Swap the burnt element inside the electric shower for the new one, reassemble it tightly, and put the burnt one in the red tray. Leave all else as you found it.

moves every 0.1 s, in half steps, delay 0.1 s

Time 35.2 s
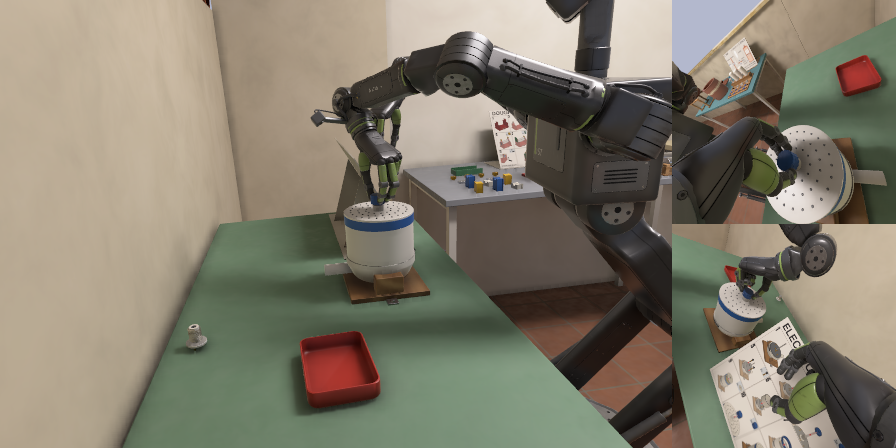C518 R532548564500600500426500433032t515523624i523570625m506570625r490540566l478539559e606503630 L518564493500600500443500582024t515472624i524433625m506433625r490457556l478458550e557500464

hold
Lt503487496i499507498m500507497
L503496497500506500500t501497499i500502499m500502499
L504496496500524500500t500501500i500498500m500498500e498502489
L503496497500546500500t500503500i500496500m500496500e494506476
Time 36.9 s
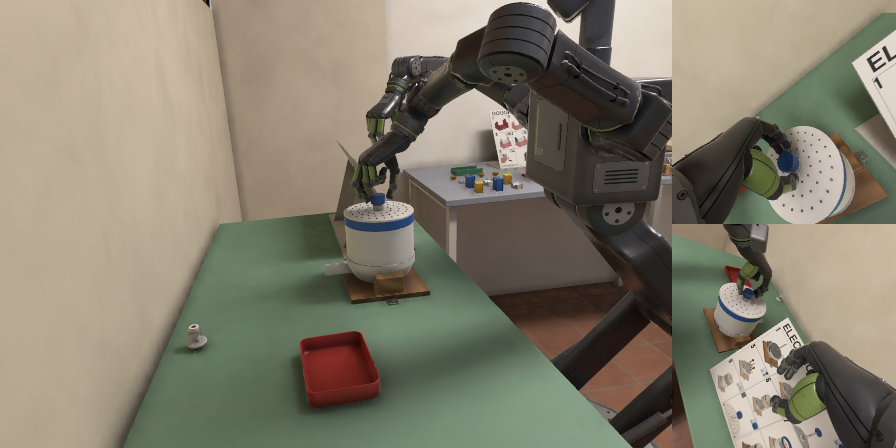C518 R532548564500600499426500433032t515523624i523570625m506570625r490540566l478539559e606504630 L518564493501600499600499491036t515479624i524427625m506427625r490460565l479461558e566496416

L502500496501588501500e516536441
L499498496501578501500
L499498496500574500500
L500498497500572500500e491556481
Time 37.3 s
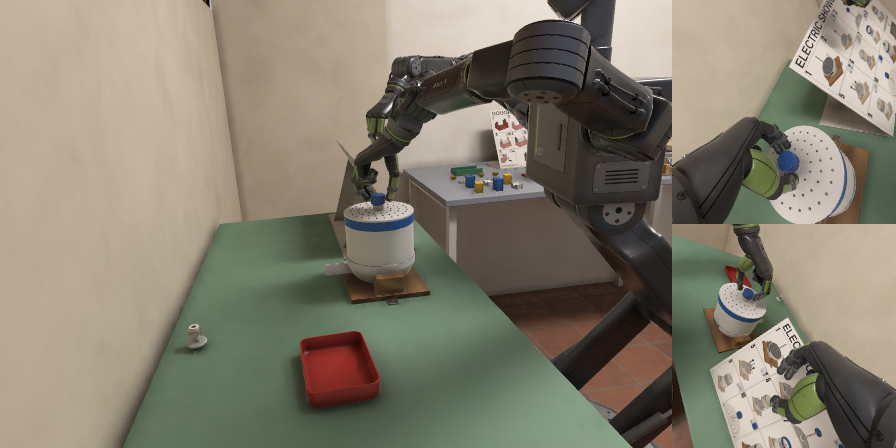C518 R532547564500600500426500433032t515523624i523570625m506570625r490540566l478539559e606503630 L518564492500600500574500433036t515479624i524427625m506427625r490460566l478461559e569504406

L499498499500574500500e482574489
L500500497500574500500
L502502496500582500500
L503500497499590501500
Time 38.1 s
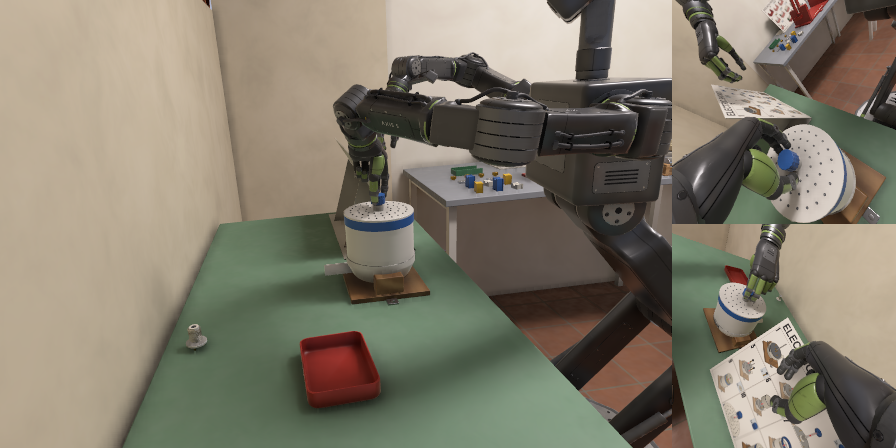C518 R532548564500600500426500433032t515523624i523570625m506570625r490540566l478539559e606504630 L518564492500600501454501411036t515479624i524427625m506427625r490460566l478461559e555524422

L503500500497576500500
L501498499497532500500
hold
L503498494
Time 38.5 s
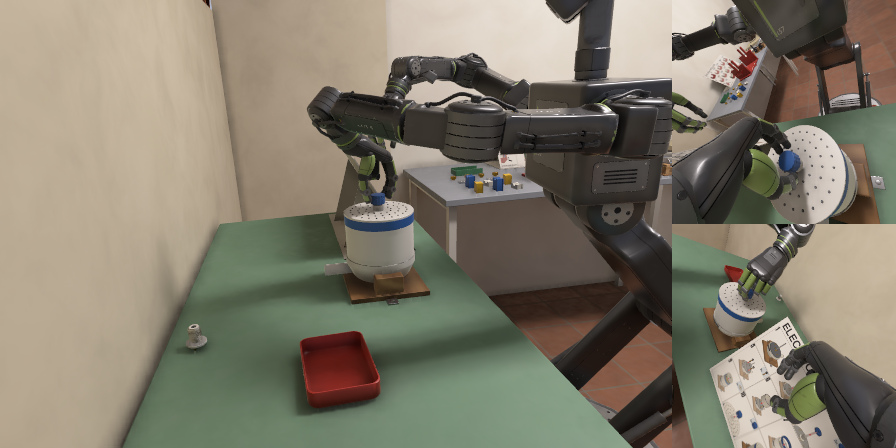C518 R532548564500600499426500433032t515523624i523570625m506570625r490540566l478539559e607504630 L518564493501600501420501440036t515479624i524427625m506427625r490460566l478461559e552524433

L503498497499500501500t500498500i500503500m500502500
L501498499499524501500t500495500i500505500m500505500e496490528
L501498499499558501500i500505500
L503498500499570501500t500496500i500505500m500505500e492486573
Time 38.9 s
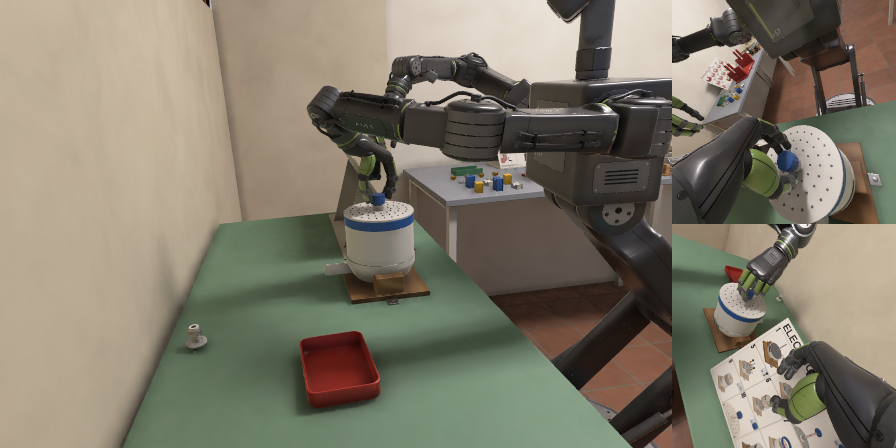C518 R532547563500600500426500433032t515523624i523570625m506570625r490540566l478539559e607503630 L518564492500600500412500452030t515476624i524431625m506430625r490460566l478461559e551523439

L503500500499564501500t500496500i499505500m501500500e499464566
L503498497500548500500t500499500i499501500m500501500e505450553
L502496496500534500500t500491498i499504499m500504499r500500499l501500499e510458540
L503496497500506500500t501485496i499507498m500507498r500500497l501500497
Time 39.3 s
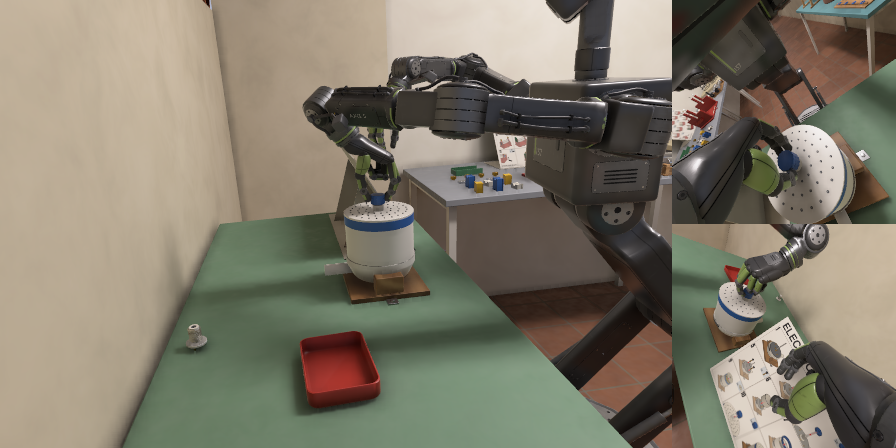C518 R532548564500600499426500433032t515523624i523570625m506570625r490540566l478539559e607503630 L518564493500600500400500493027t515475625i524432626m506432626r490460566l478461559e551514450

L503498497500474500500
L503498497501440501500t500485496i499509498m500508497r500500497e503492448
L503496497501412501500r500500497l500500498
L503496497501398499500t501484496i499509498m499509497l500500498
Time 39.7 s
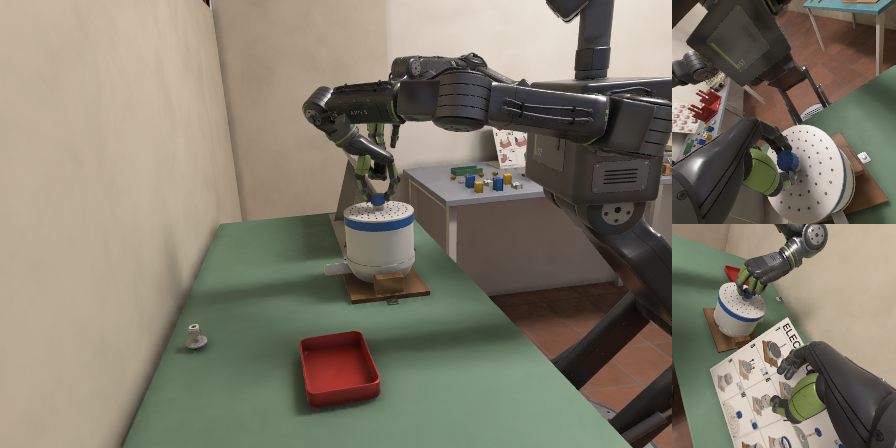C518 R532548564500600500426500433032t515523624i523570625m506570625r490540566l478539559e606503630 L518564492500600500406499465024t515473624i524434626m507433625r490460563l479461556e553512439

L501496499501394499500t502481494i499510497m499510496r500500497l500499498e522512392
L500496497503396500500t502479494m499511496r500500497l500499498
L500496497504396502500i498510497l500499498
L501494499501394501500r500499497l500499498e547464421
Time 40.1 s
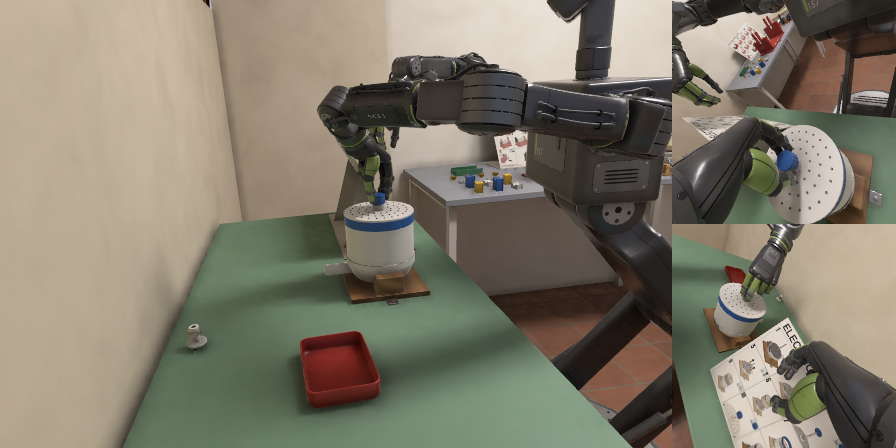C518 R532548564500600500426500433032t515523624i523570625m506570625r490540566l478539559e607503630 L518564492500600499458500409023t515472624i525434625m506433625r490460559l479460553e559512417

L500494500501394501500l500499498
L499494499504404502500e545434466
L499494499504416502500t502479493r499499499
L500494500501424501500
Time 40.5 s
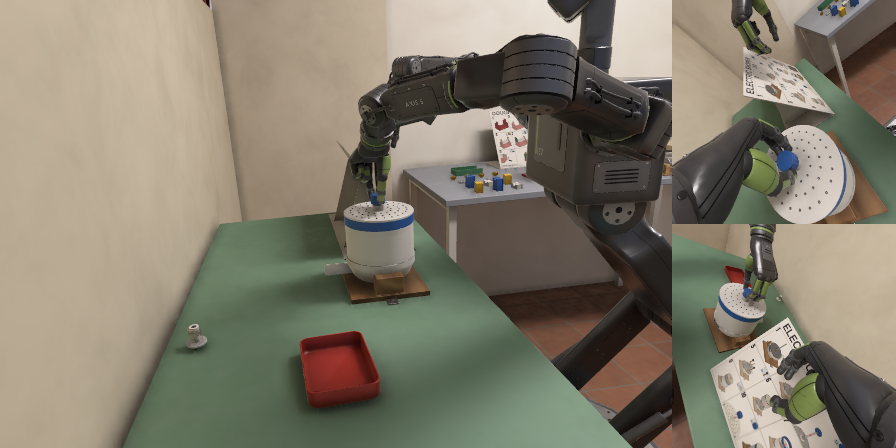C518 R532547564500600500426500433032t515523624i523570625m506570625r490540566l478539559e606503630 L518564492501600500531500405023t515472624i524434625m506433625r490459557l478458551e569499410

L499494501500428500500e536398551
L500494503500432500500r500499499
L501494501501436501500
L501494499501440501500e535424590
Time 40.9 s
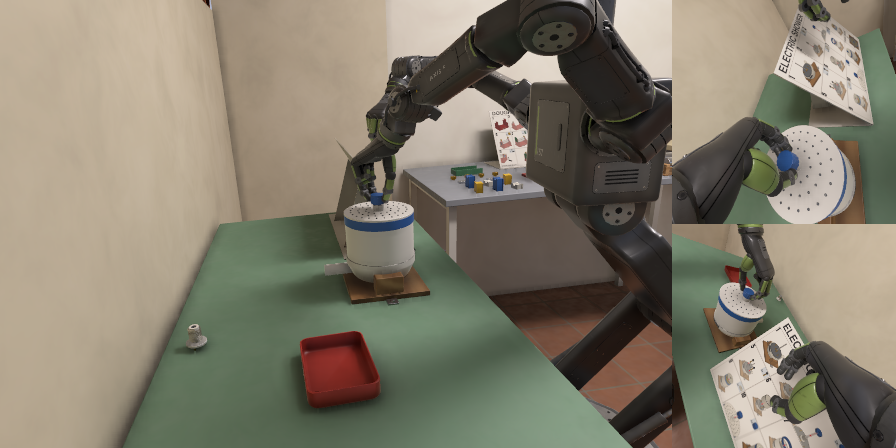C518 R532548563500600500426500433032t515523624i523570625m506570625r490540566l478539559e606504630 L518564492500600500575499434023t515473624i524435625m506434625r490458556l478458551e577476425

L501494499500442500500e519458564
L500494500501444499500e503484538
L501494499503442500500e492500524
L501494499500424500500e478516520
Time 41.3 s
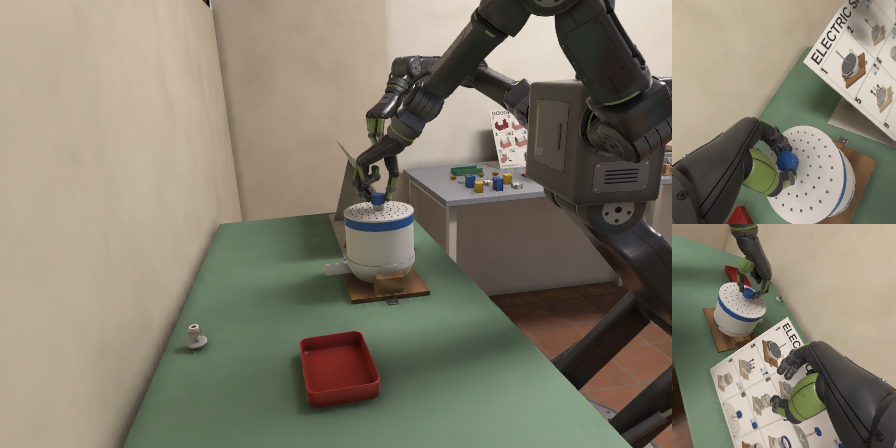C518 R532548564500600500426500433032t515523624i523570625m506570625r490540566l478539559e606503630 L518564492501600500596499471023t515473624i524435625m506434625r490458556l478458551e579471435

L500494500500406500500e459532527
L500494500500396500500e445548532
L499494499500396500500e438562536
L500496497500396500500e436574537
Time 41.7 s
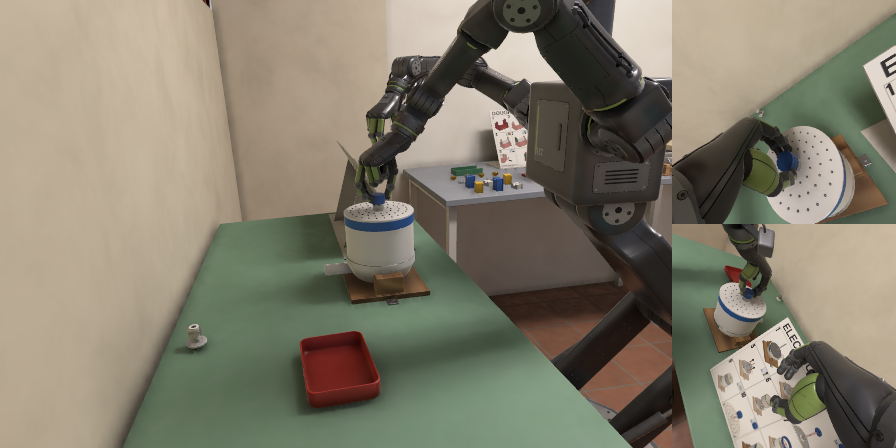C518 R532548564500600500426500433032t515523624i523570625m506570625r490540566l478539559e606504630 L518564493500600500592500540024t514473624i524435625m506433625r490458556l478458551e568481441

L502496496501396499500e449566548
L502496496501394499500
L503496497500394500500
L503496497501394499500
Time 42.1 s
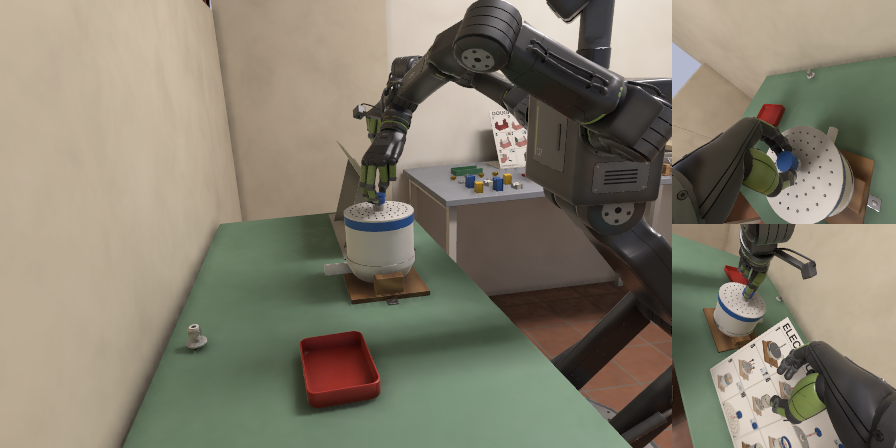C518 R532548564500600500426500433032t515523624i523570625m506570625r490540566l478539559e606503630 L518564493499600500537500593023t514473624i524435625m506433625r490458556l478458551e560492453

L503496497501396499500
L503496497500418497500
L504496499501440499500e482542516
L504496499500450500500e491528514
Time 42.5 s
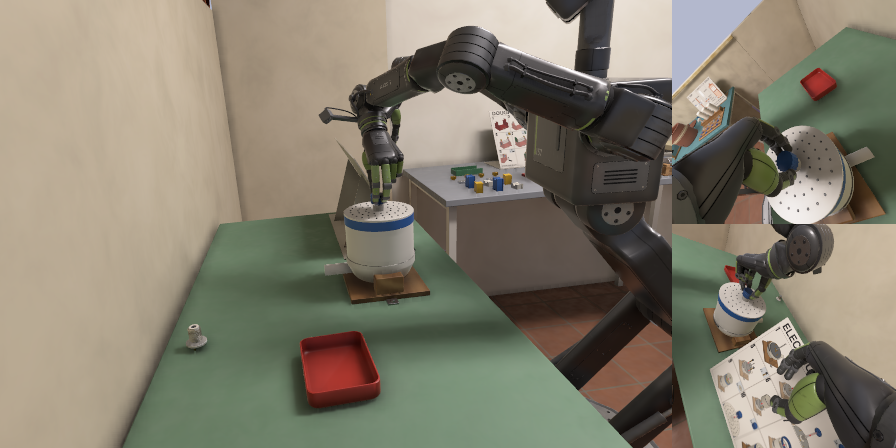C518 R532548564500600500426500433032t515523624i523570625m506570625r490540566l478539559e606503630 L518564493500600500469500595023t514472624i524435625m506433625r490458556l478458551e556501459

L506496497500454500500e506496530
L504496499500466500500e513482534
L504494499501484501500
hold
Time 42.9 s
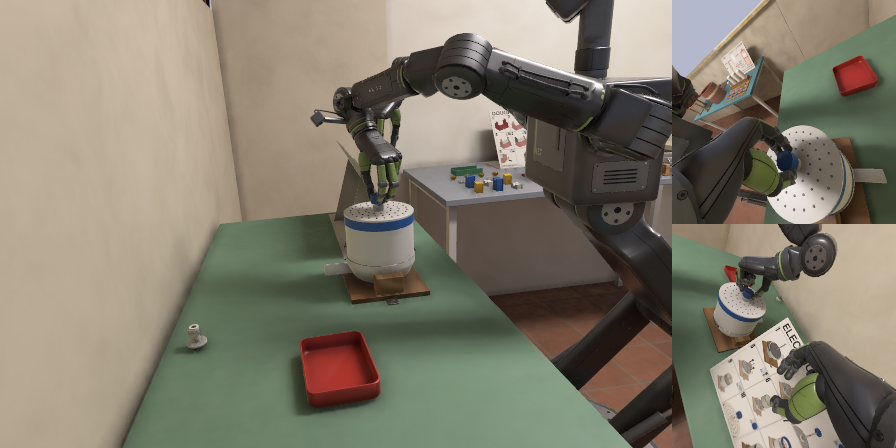C518 R532547564500600500426500433032t515523624i523570625m506570625r490540566l478539559e607503630 L518564493500600499443500582023t515472624i524434625m506433625r490458556l478458551e557499464

hold
L504496499501504499500t501485496i499508498m500507498
L504496499500508500500t500496499i500502499m500502499
L504496499500524500500t500501500i500499500m500499500e496506490
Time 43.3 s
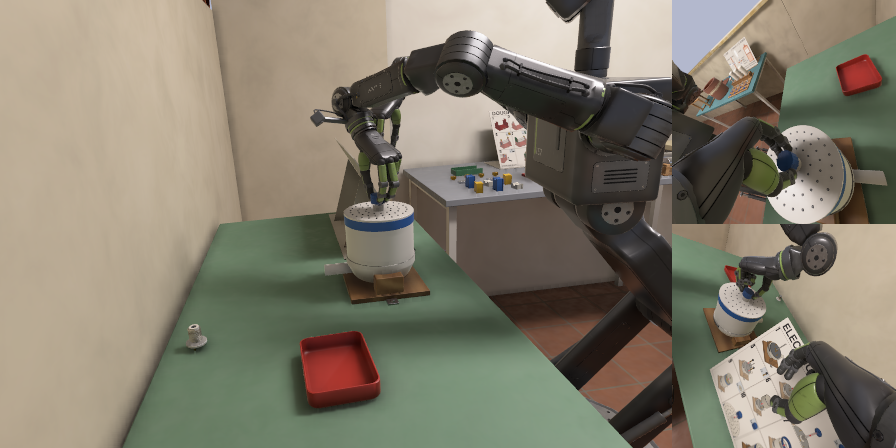C518 R532548564500600500426500433032t515523624i523570625m506570625r490540566l478539559e607503630 L518564493500600500444500583024t515473624i524434626m506433625r490458556l478458551e557499464

L503496497500546500500t500503500i500497500m500497500e492510477
L502496496500574500500t499505500i499495500m500495500r500500501
L503496497499596501500t499506500i499494500m500494500r500502503l501502503
L503498497499604501500t499504500i500496500m500497500r500502506l501502505
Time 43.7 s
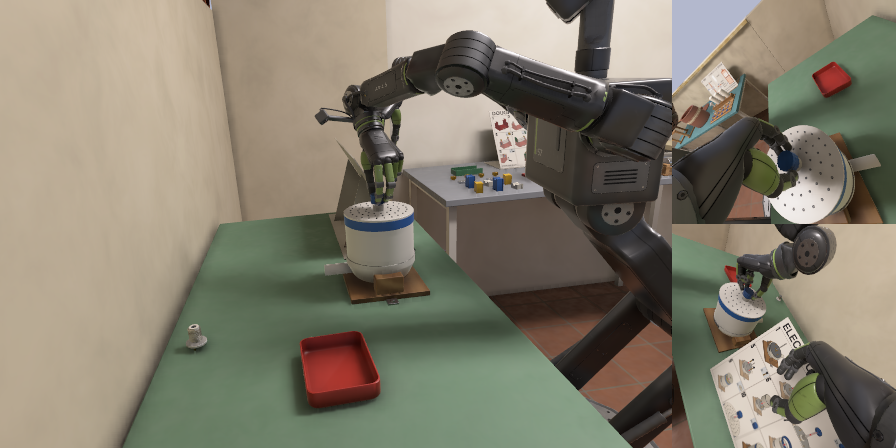C518 R532548564500600499426500433032t515523624i523570625m506570625r490540566l478539559e607504630 L518564493500600500484500599032t516477624i524429626m506429625r490458556l478458551e558496457

L501500499500606500500i500499500r500501504l500501504
L501498499500606500500r500500503l500501502e507486428
L503498497500606500500t500499500r500500502l500500502
L503498497500606500500
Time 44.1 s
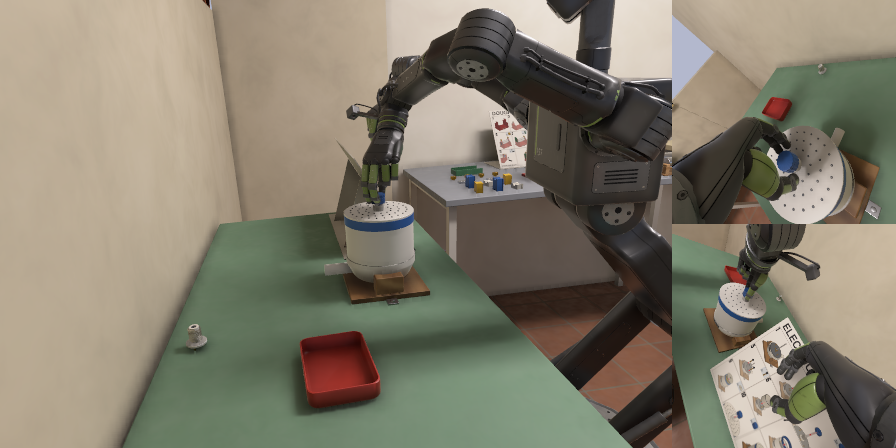C518 R532547564500600499426500433032t515523624i523570625m506570625r490540566l478539559e606503630 L518564493500600500560500580038t515480624i524427626m506427625r490459562l478461556e560492442

L503498497500606500500r500500502e519500409
L503498497501606501500r500500502l500500502
L503498497501606501500r500500502e523522402
L502498496500602500500r500500502
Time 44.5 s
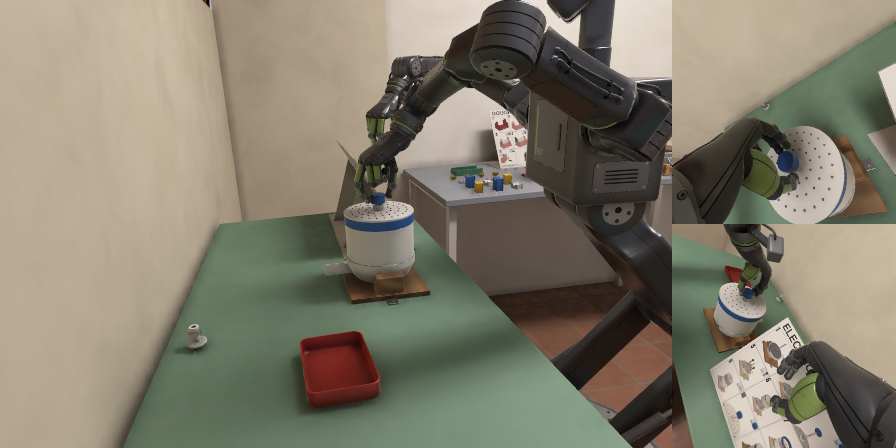C518 R532548564500600499426500433032t515523624i523570625m506570625r490540566l478539559e606503630 L518564493500600500599500511037t515479624i524427626m506427625r490459564l478461558e565494421

L500498494500598500500l501500501
L500500497501588501500e516538441
L500498497501578501500
L499498496500574500500
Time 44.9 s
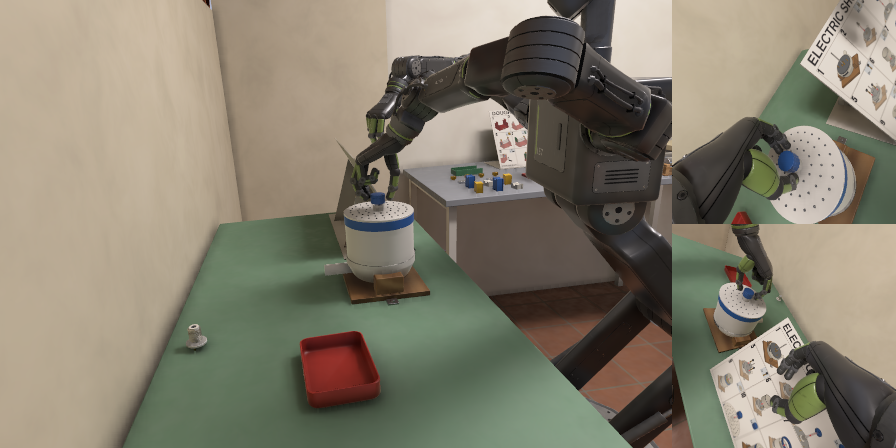C518 R532548563500600500426500433032t515523624i523570625m506570625r490540566l478539559e606504630 L518564493500600499583500444037t515479624i524427626m506427625r490459566l479461559e568502408

L499498496500572500500
L500500497500572500500e482574489
L500500497500576500500
L502500496500582500500
